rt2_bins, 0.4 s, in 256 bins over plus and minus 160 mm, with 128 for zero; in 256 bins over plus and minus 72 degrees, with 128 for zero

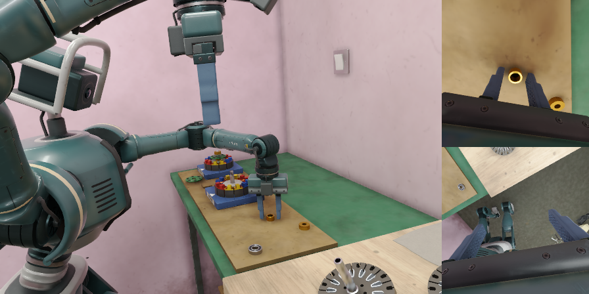R 385 -298 410, 0 0 -100, 0 -100 0, 110. L 524 152 30, 0 0 -100, 96 -27 0, 38. Base. Camera 389 -768 465, 1 97 -23, 99 -3 -10

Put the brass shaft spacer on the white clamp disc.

0 128 128 128 128 128 128 0 128 128 126 128 128 128 166 128 128 128
